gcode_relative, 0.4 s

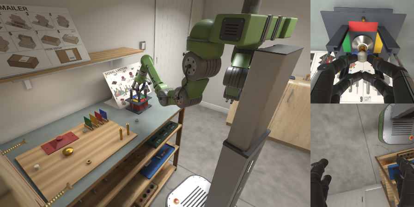R 164 -463 89, 0 0 -100, 0 100 0, 126, tips 18 -74 147, 18 74 147, -18 74 147, -18 -74 147. L 645 123 147, 36 9 -93, -26 97 0, 15, tips 18 15 147, 18 -16 146, -18 -5 143, -18 6 143. Base. Camera -272 745 635, 66 -58 -48, -65 -76 3

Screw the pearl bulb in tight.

T1 G91 G1 X-0.2 Y0.4 Z0.2
T2 G91 G1 X-0.5 Y-9.1 Z-0.5 A0.4 B-0.2 C-36.3 S0.1
T2 M100 (thumb) 0.0 1.6 0.8
T2 M100 (index) 0.0 -2.1 1.9
T2 M100 (middle) 0.0 -2.6 1.3
T2 M100 (ring) 0.0 2.8 1.0
